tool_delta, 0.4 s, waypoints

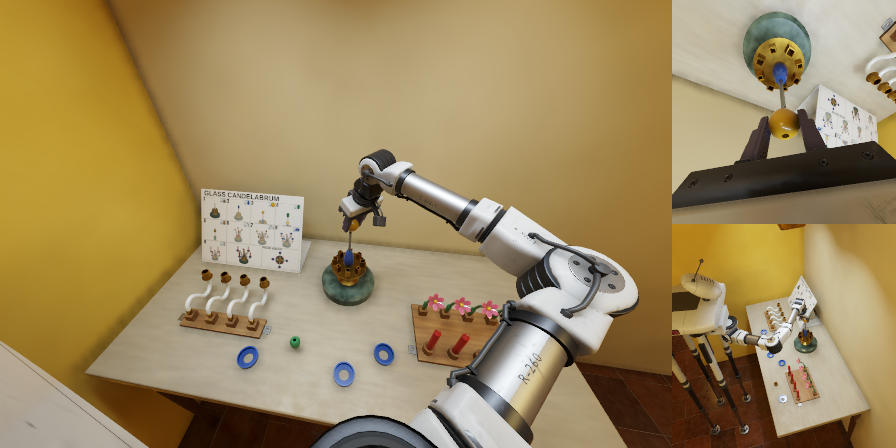R 49 417 528, -19 94 28, -82 0 -57, 38. Base. Camera 1483, 0 62 79, 100 0 0

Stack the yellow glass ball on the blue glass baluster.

R497499505501499501462 B500500500
